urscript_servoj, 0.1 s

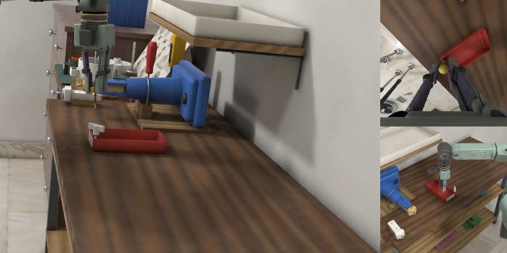R joints 54 110 -81 110 -76 92 -5, 698 15 140, 10 -7 -99, 88 -46 12, 21. Torso joints 619. Camera 687 -1440 471, 17 95 -27, 98 -14 13
servoj([0.9430, 1.9141, -1.4186, 1.9162, -1.3216, 1.5989, -0.0906])
rq_move(210)
set_torso([0.619])

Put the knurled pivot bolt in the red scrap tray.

servoj([0.9676, 1.8543, -1.4383, 1.9536, -1.3923, 1.5959, 0.0716])
rq_move(254)
